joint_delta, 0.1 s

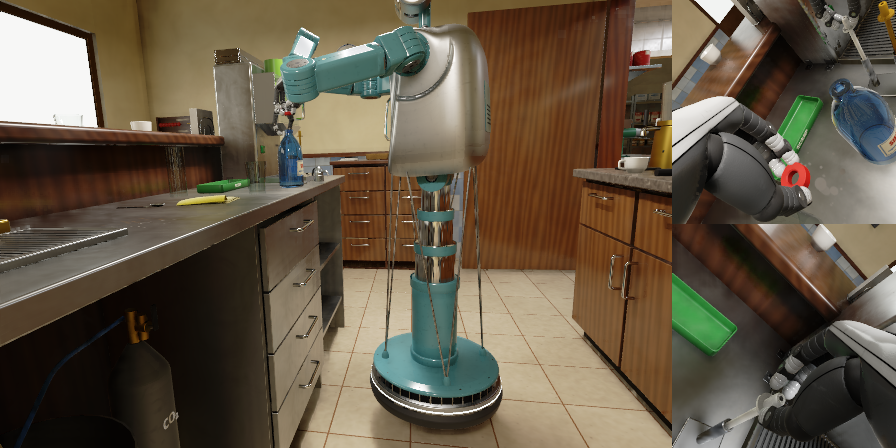R joints 93 17 -87 70 62 -62 44, 637 -54 1115, 4 1 -100, 97 25 4, 20, tips 15 29 125, 21 64 125, 4 65 125. L joints 68 44 -44 124 56 -102 49, 459 187 1168, 0 0 -100, -98 18 0, 22, tips 15 -25 125, 21 -62 126, 4 -62 126. Torso joints 396. Base. Camera -274 1358 1026, 43 -89 -18, -90 -43 -4

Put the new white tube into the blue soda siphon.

R500500500500500500500490t500506500i500495500m500495500 L500500500500500500500485t502486497i499513496m500501499 B500500500
